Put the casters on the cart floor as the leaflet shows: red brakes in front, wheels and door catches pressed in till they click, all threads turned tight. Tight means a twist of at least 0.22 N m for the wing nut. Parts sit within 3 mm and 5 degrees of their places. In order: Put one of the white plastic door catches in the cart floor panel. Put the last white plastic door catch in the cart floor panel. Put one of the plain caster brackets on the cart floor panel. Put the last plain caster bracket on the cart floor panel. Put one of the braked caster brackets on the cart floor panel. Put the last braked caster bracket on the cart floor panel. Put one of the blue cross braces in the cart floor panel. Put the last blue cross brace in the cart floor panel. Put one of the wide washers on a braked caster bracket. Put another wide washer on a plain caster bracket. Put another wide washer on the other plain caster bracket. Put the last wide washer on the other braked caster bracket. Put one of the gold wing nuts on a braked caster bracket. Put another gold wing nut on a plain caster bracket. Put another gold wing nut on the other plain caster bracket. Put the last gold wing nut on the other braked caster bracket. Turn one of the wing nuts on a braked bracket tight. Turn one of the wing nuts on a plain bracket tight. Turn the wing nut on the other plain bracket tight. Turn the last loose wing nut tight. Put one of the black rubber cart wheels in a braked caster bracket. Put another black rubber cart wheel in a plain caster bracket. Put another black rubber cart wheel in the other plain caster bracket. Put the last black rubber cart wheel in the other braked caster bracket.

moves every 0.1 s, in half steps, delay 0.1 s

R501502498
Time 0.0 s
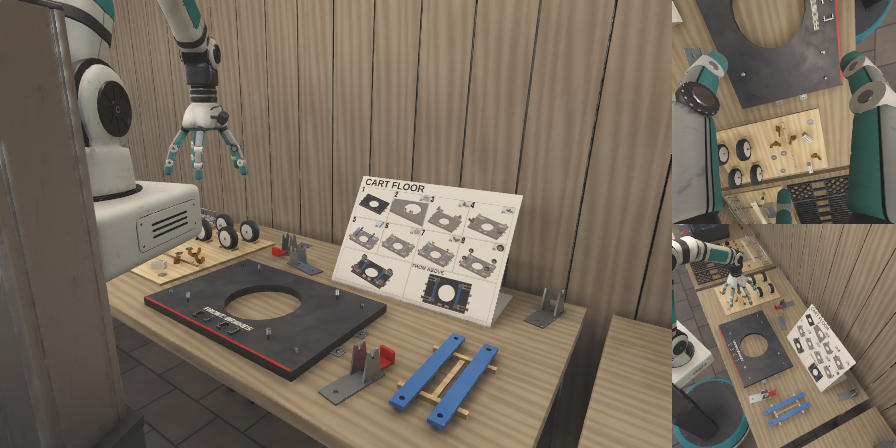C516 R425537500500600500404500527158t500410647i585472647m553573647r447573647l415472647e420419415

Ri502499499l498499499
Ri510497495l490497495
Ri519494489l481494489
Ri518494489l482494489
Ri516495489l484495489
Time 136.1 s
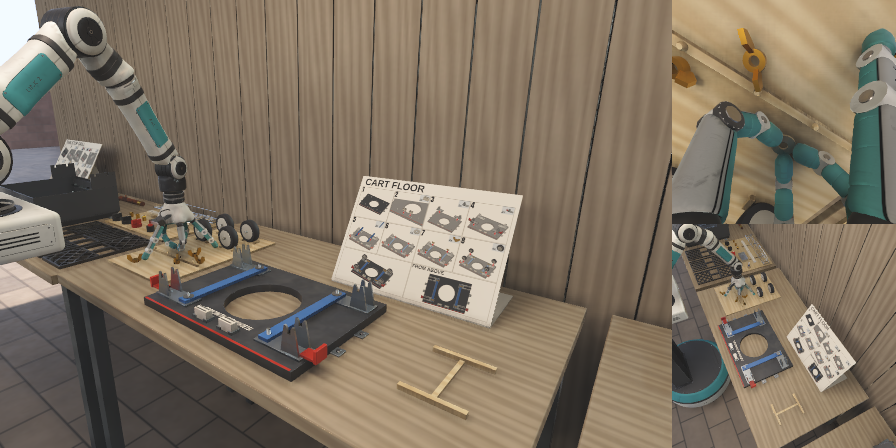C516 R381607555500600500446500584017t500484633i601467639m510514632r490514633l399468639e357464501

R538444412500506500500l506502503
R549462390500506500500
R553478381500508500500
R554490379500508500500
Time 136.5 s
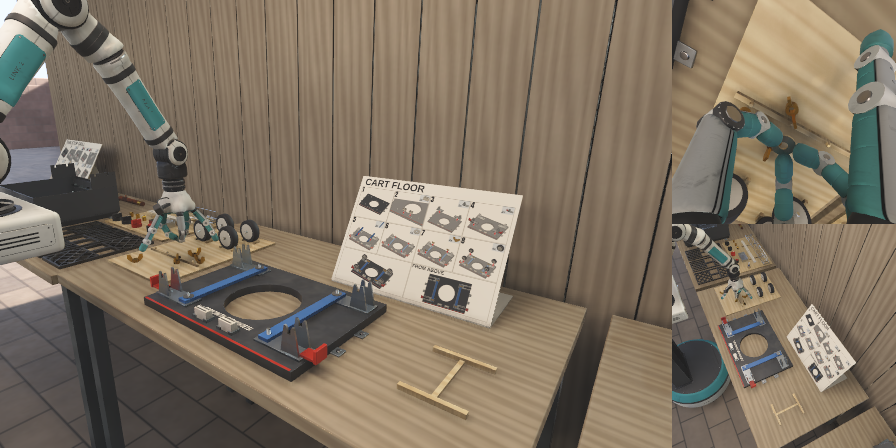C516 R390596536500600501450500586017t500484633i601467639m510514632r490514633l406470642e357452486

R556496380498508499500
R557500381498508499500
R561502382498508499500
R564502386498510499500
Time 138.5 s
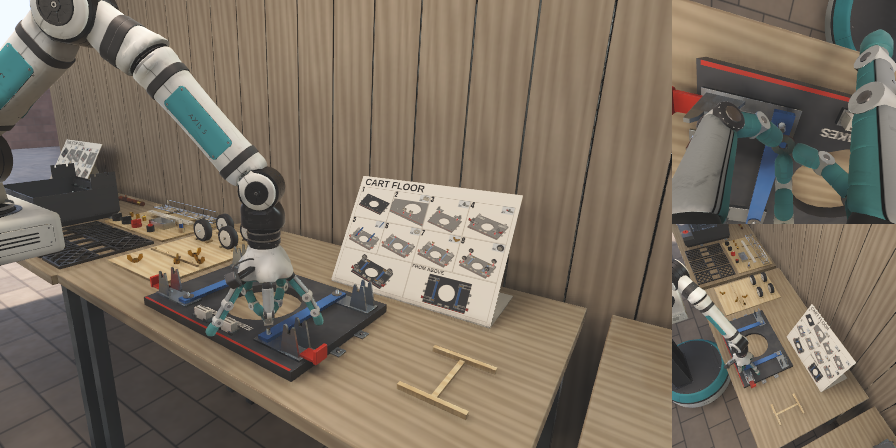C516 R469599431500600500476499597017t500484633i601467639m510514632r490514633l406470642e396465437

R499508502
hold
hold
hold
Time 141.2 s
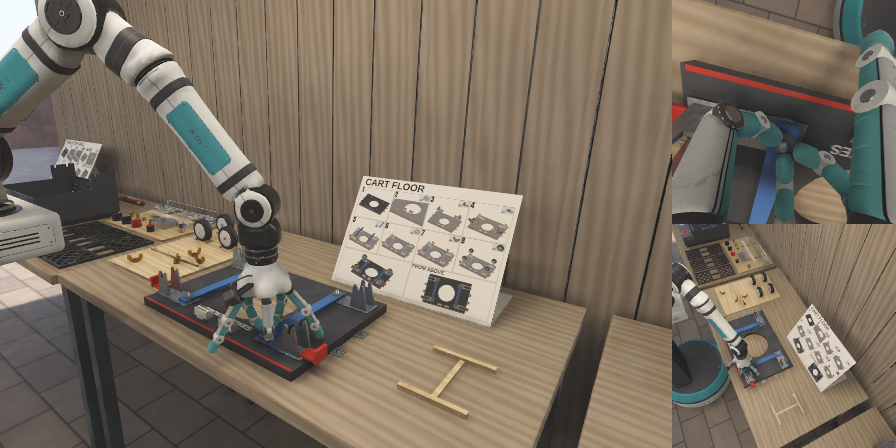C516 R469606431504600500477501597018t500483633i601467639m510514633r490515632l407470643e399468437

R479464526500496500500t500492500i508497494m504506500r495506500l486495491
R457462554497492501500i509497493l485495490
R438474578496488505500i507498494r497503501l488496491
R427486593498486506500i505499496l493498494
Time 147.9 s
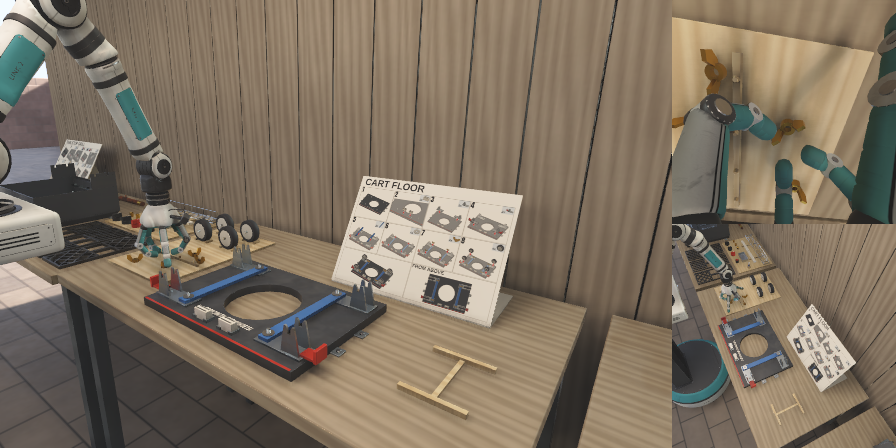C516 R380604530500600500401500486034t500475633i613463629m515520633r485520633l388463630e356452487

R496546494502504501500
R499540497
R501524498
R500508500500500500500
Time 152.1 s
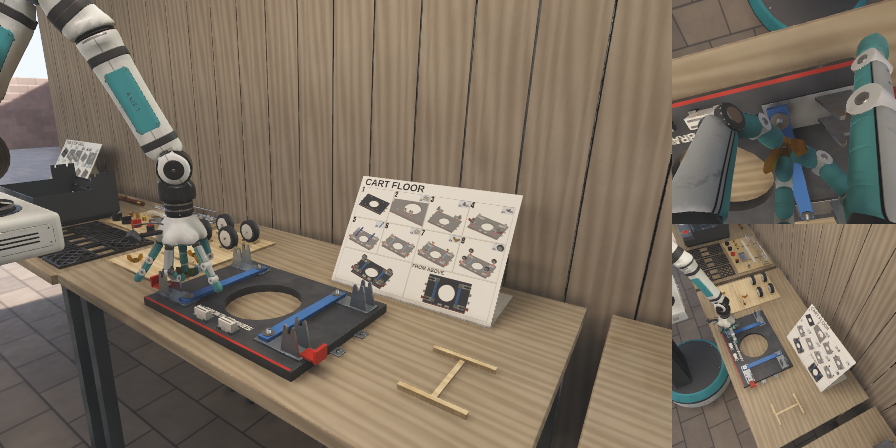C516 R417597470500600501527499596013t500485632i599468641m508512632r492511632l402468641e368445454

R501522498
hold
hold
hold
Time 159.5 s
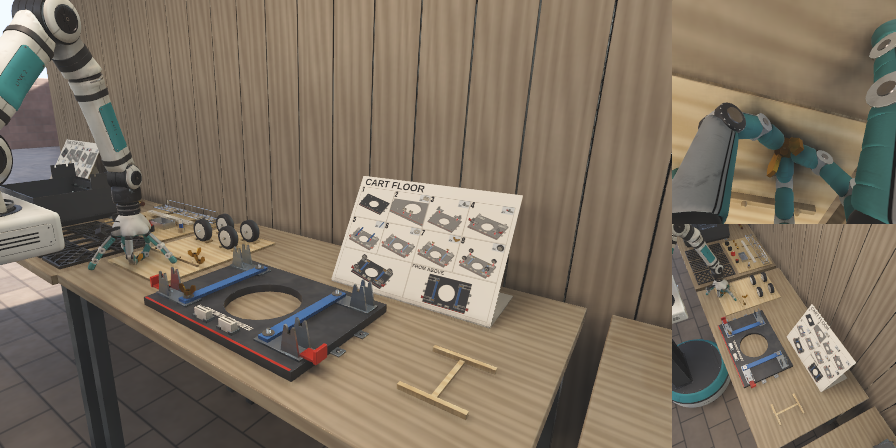C516 R354613539500600499476501597013t500486631i606466635m509511631r492512631l392465633e345458499

R501500498i494502504l506502505
R501484498502500501500i493502504l506502505
R503466497502502501500i493502504l506502505
R523442486500506500500i493502504l506502504
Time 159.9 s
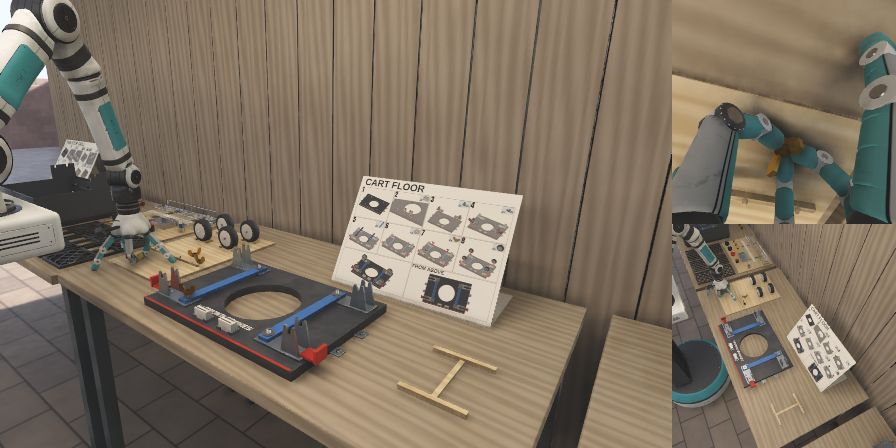C516 R355612539501600500476500597013t500486631i599468640m509511631r492512631l395466637e344457497

R550426468499510502500i494502503l504501503
R579436450499518502500i495502503
R601458438500522500500l503500502
R612476433500524500500l500499500
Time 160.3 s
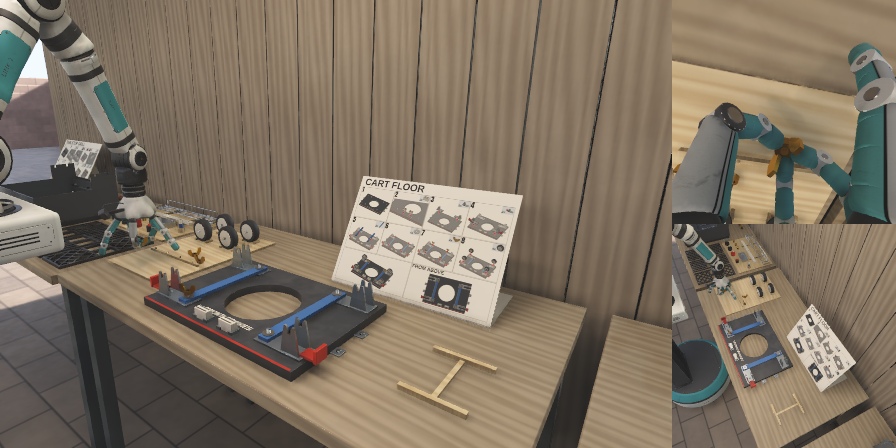C516 R365598533500600500484500599013t500486631i591470644m509511631r492512631l400468640e347448484

R616486433498526499500
R621490442498528499500
R624492449498530499500
R628492462499530497500
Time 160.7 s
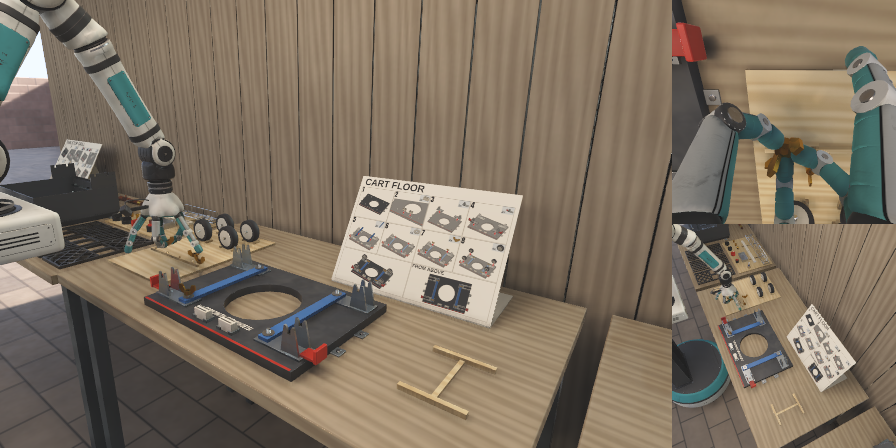C516 R390593519499600500503500600013t500486631i590471645m509511631r492512631l401467640e356446474

R632490472499530497500
R634492484498528499500
R635494492498528499500
R634498499499526497500
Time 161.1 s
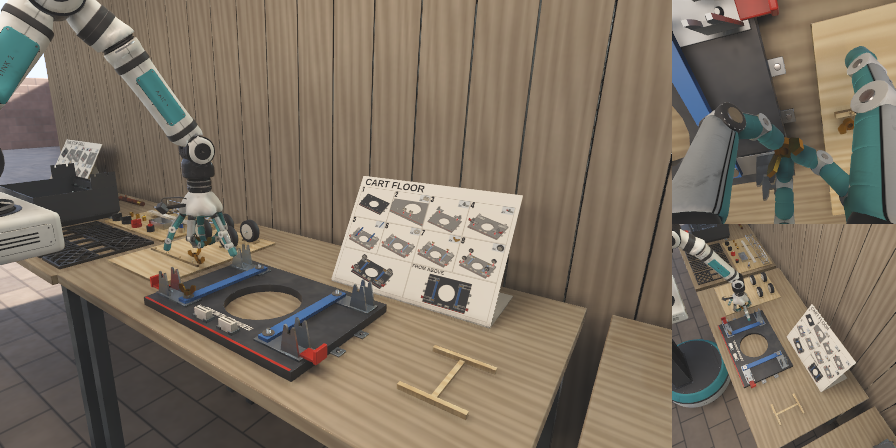C516 R418591513499600500525500597013t500486631i589471645m509511631r492512631l401467640e368450472

R628506503499524497500
R611528504499518497500
R585548503499514497500
R548548500501508498500
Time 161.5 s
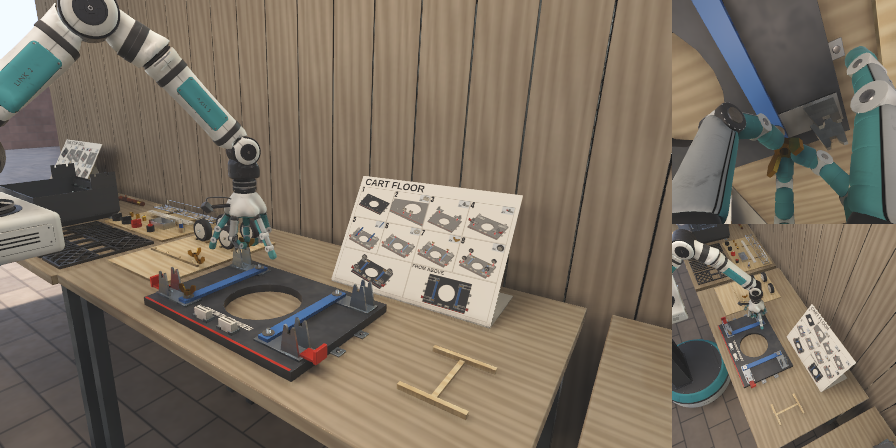C516 R445593513499600500541501591013t500486631i589471645m509511631r492512631l401467640e383461474

R515536500m495496496r503494497l500501500
R502518501
hold
R498502499l501500500
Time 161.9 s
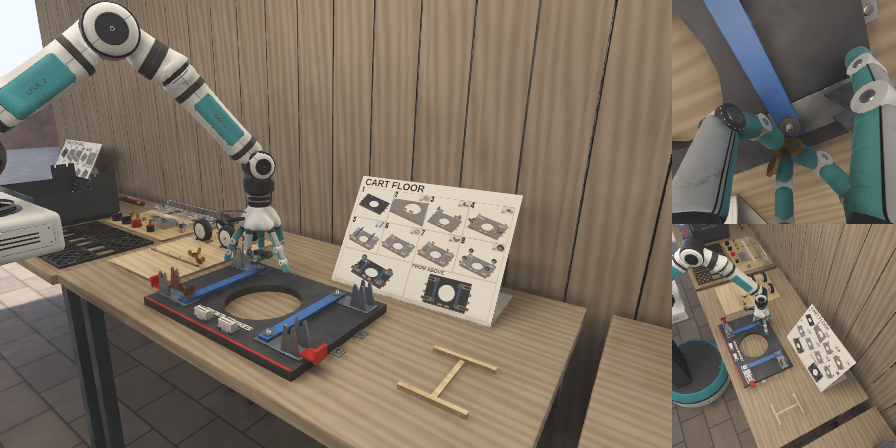C516 R452600513499600500545501589013t500486631i589471645m508512631r491512632l401468641e389467476

Rr504495496l502500501
Rl503501502
Rl504501502
R498500499
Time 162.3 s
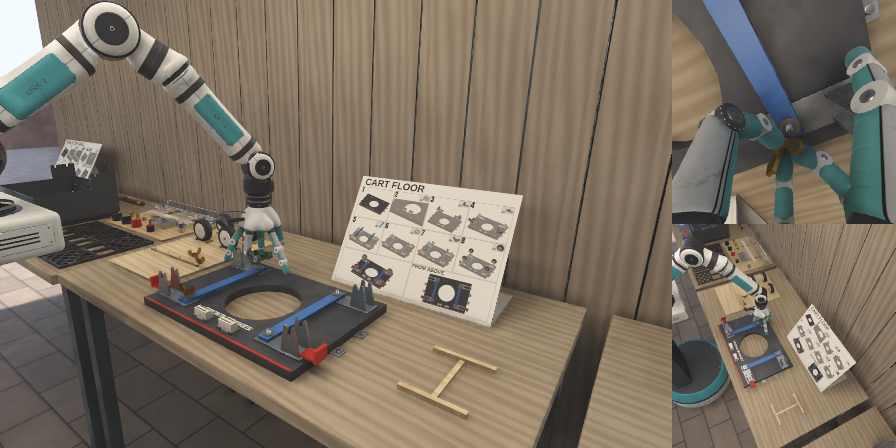C516 R452600513500600500545500589013t500486631i589471645m508512631r491512632l403468641e389467476

hold
R498500499r504494495l502501501
Rl503501501
hold
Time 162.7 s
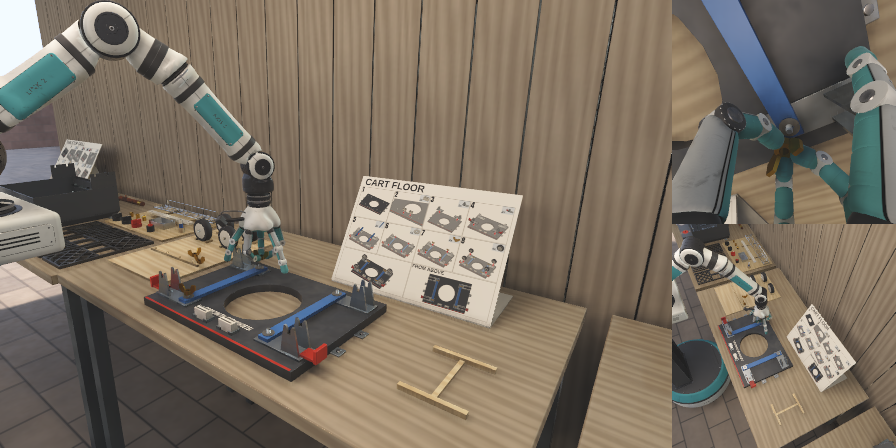C516 R452600513500600500545500590013t500486631i589471645m508512631r491512632l407470643e389467476

Rl503501501
R497502501
R495504502498502499500
R492506503497502497500
R491508501
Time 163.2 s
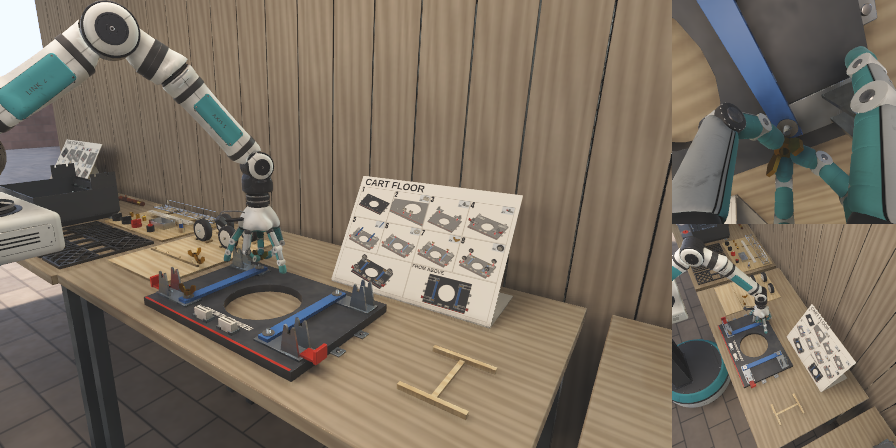C516 R451601514500600499545501589013t500486631i589471645m508512631r491512632l410471645e389467476

R494510500
R496510500
R498510499
R498510499
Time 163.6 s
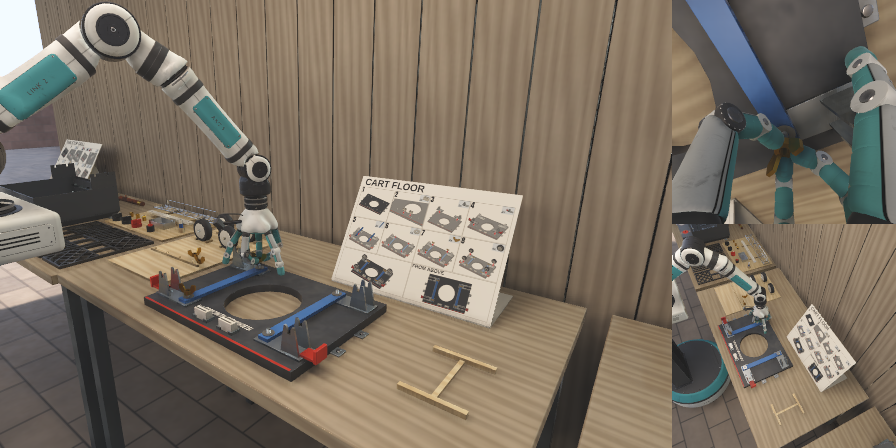C516 R450603514501600498545501589013t500486631i589471645m508512631r491512632l410471645e388467477

R500512500
R500512500
R499512497
R499510497
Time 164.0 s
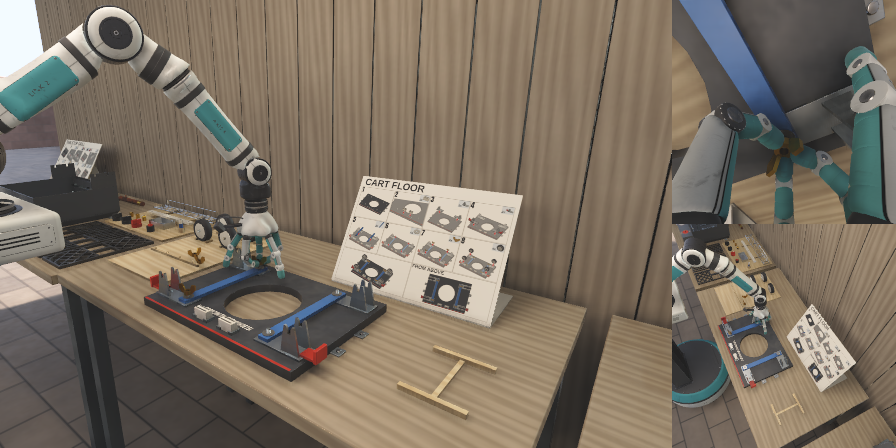C516 R450605514501600498545501589013t500486631i589471645m508512631r491512632l410471645e389469478

R498508499
hold
R498502499
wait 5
R498500499t500505496m497496497r503495496
R498498499t500502499m499498499r502498499
R498496499t500499500m500501500r501500500
R498494499r500501500
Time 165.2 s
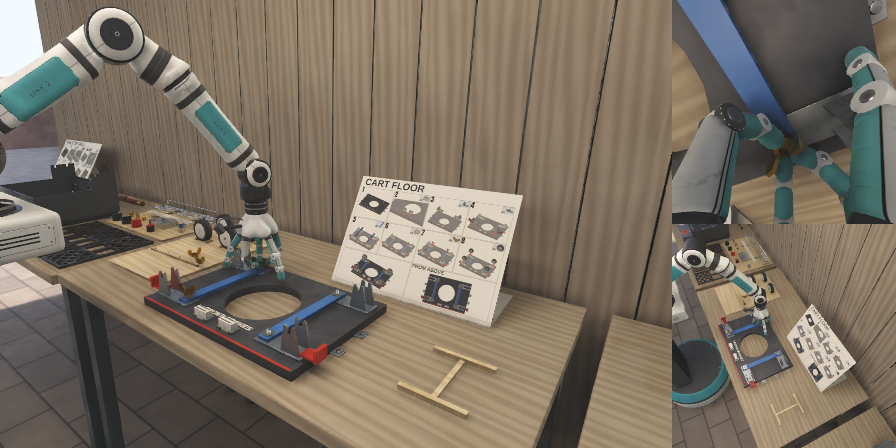C516 R450605514501600498545501589013t500486632i589471645m508512631r491512632l410471645e390469478

R498478499t500499499m500501499
R496458500m501501500r499500499
R480434507506500502500t500497500i506498497m502502500r498502499l495498497
R456420517510502506500t500493501i513496492m505505501r496505500l486496492
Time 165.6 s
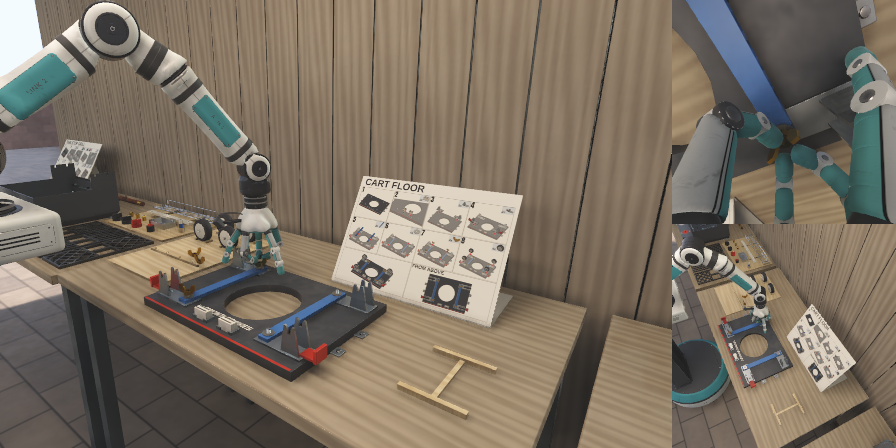C516 R450600514501600499545501589015t500484631i589471645m508513631r491513632l410471645e387466477

R425436530516506513500t500492501i515495491m505507501r495507501l484495490
R398466543523508518500i514495490l487496492
R387490553526508521500i511496491l490497493
R386500562530508523500t500498500i508497493l492497494
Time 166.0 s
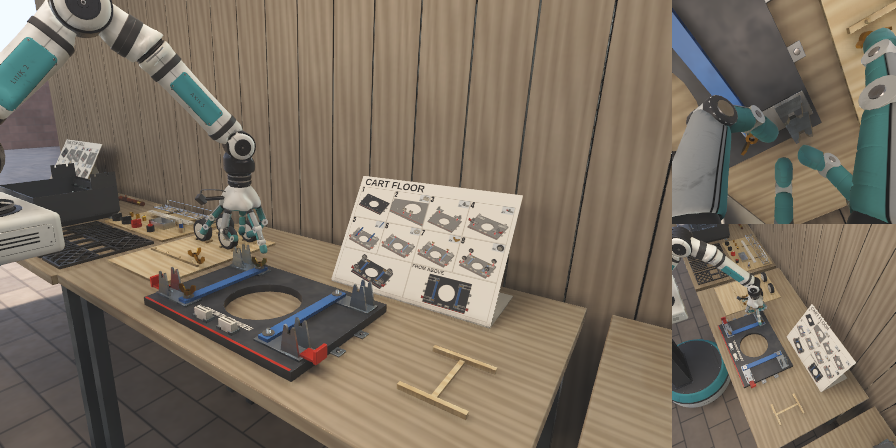C516 R434587521493599511549494587030t500477632i604466637m513519632r486519632l395466636e377456473

R390504569529508525500
R396504574529508525500i503499497m501500500
R400504580529508525500l498499498
R403504584527508524500i501500499
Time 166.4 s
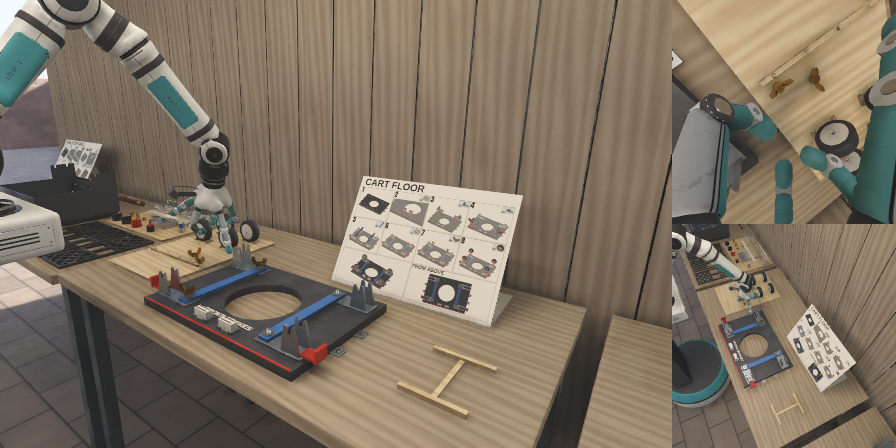C516 R410587537478593531556486582034t500475632i612464630m514520632r485520633l389464631e371453474

R410504582523506522500
R423506572518504518500l499500499
R451514547513502512500
R476520521507502505500
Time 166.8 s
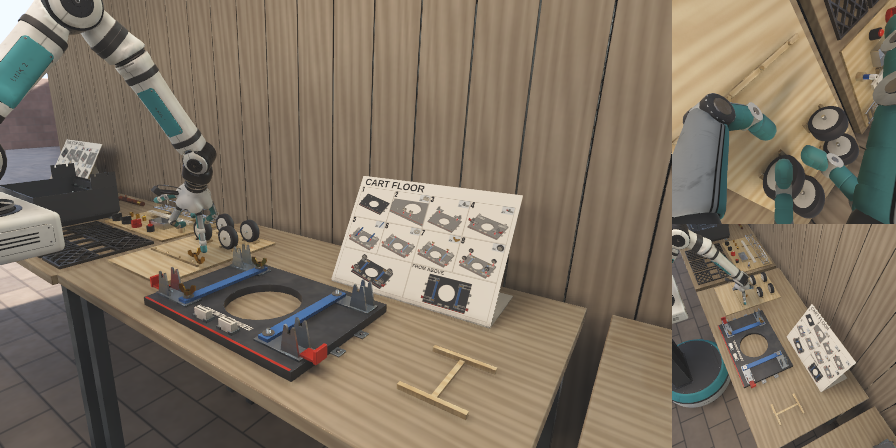C516 R390587554467582546562482576034t500475632i613464629m515520632r485520633l387463629e368455481

R493516506
Rl498499498
hold
hold
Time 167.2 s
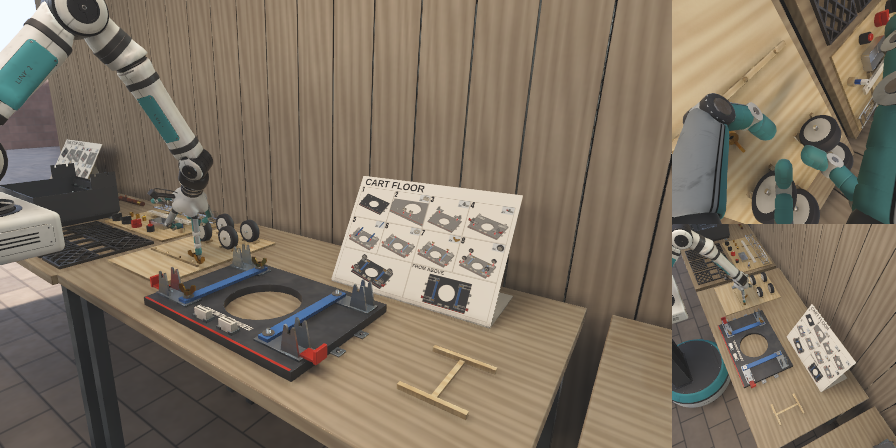C516 R387589558466580549563481575034t500475632i613464629m515520632r485520633l389464631e369456483

R501514498501500503500l499500499
R502524501
R502524501
R501518503
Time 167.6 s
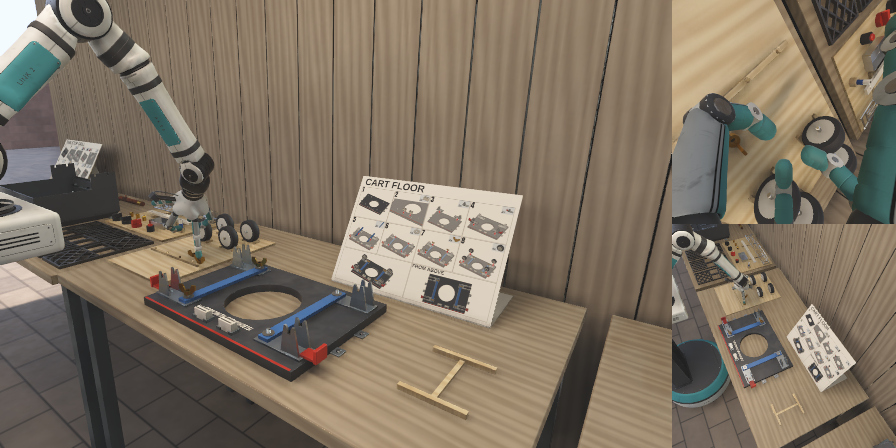C516 R388592558465580549563482575034t500475632i613464629m515520632r485520633l388463630e371458485

R504512510
R506506522
R508504529l497501498
R507504531l497502498
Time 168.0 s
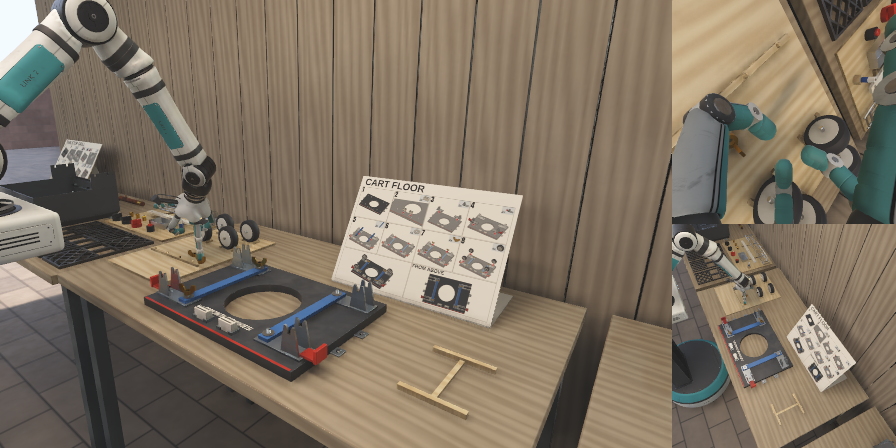C516 R388594560465580549564482575034t500475632i613464629m515520632r485520633l388462630e371460487

R505504530l497502498
R507504531l498502498
R508502529
R506502526l500502500
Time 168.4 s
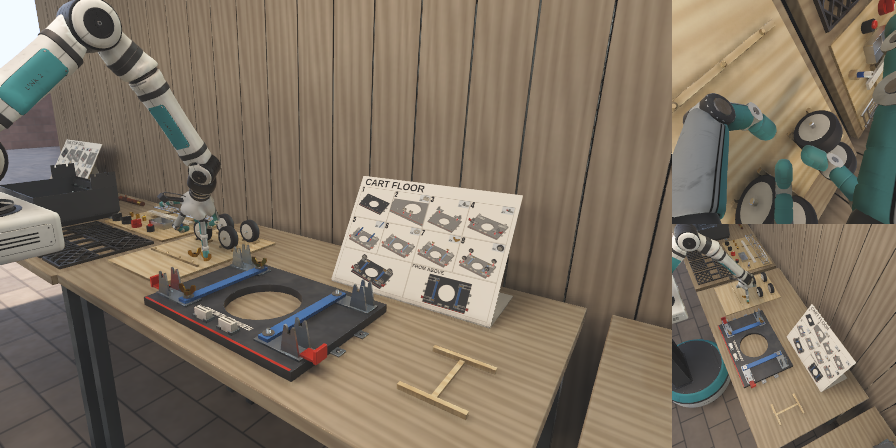C516 R390594567465580548563482575034t500475632i613464629m515520632r485520633l384462626e372463490

R503502519
Rl500501500
Rl501501500
Rl499500499
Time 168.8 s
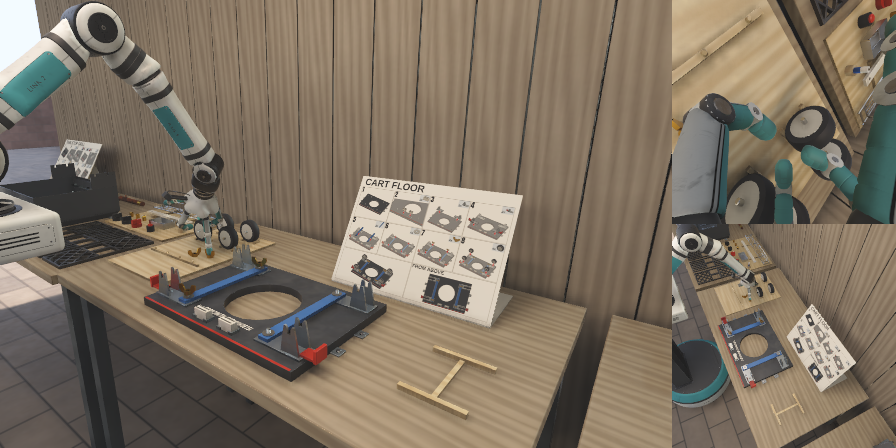C516 R391594571465580549563482575034t500475632i613464629m515520632r485520633l387464629e372464492

Rl499500498
R498500499l499500498
R502484496l499500498
R507470488497498497500l498499497
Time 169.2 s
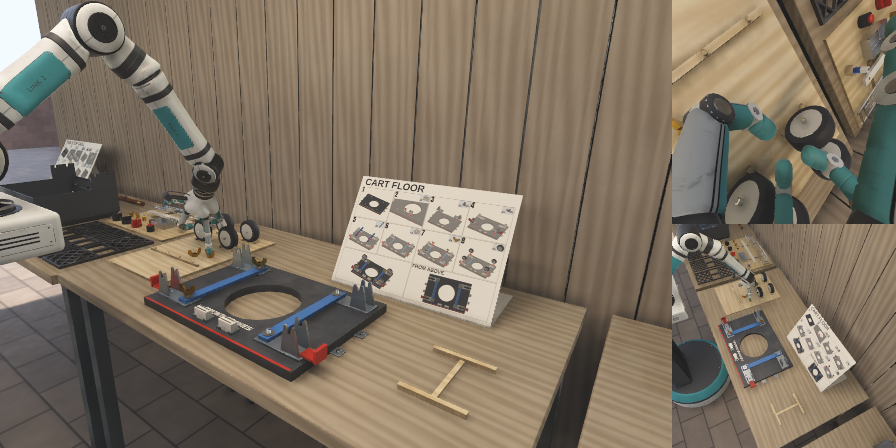C516 R391594571465580549563482575034t500475632i613464629m515520632r485520633l388464630e372464491

R521476465482498486500
R533494446465496475500l496498496
R537508442459496468500
R536514448458496466500
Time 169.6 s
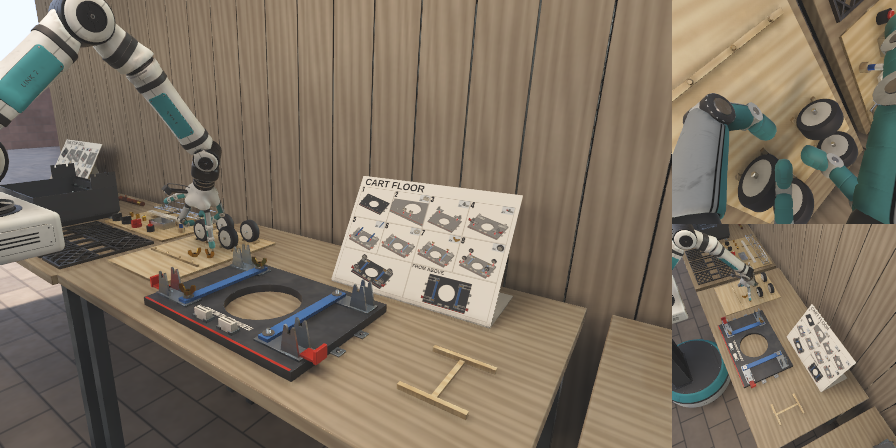C516 R395590564473589537560486579034t500475632i613464629m515520632r485520633l390465632e369459488

R536528450457496467500l498499498
R534546453459496468500
R523556466470498477500
R509554484486498488500
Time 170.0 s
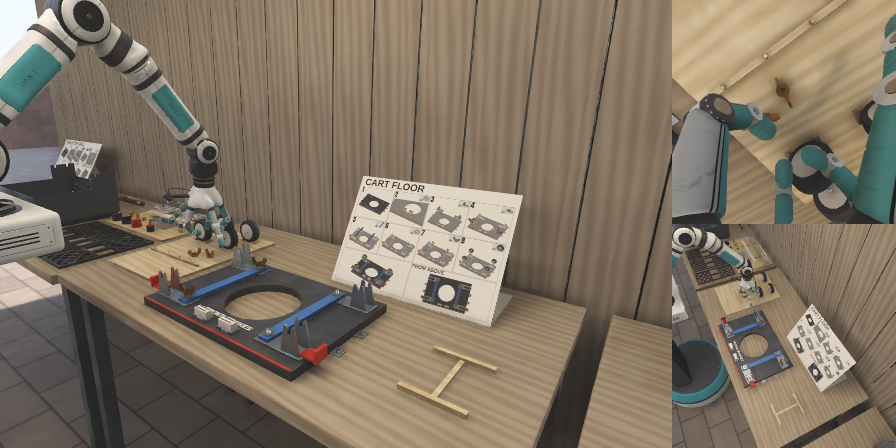C516 R404596552494600507556497583034t500475632i613464629m515520632r485520633l387464629e366460491

R502536494
R499516497498500499500
hold
hold
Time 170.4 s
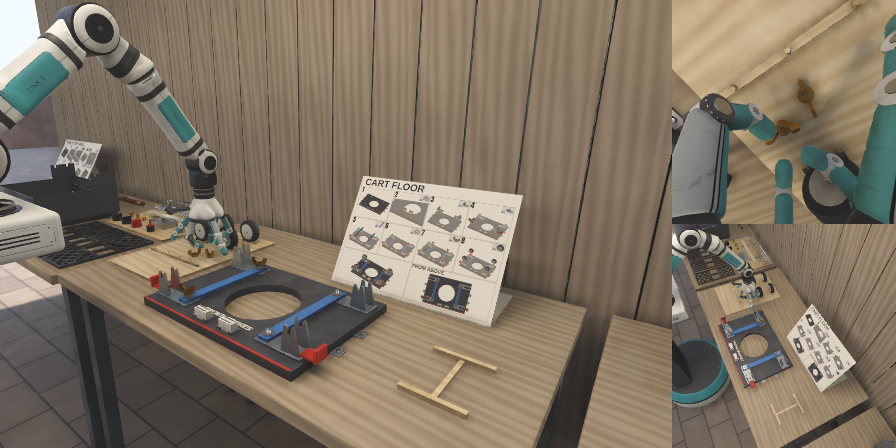C516 R405604550499600501555500584034t500475632i613464629m515520632r485520633l387463629e368464495

R503522499500512500500
R505542498498522499500
R503548497498516499500
R500538500501506498500
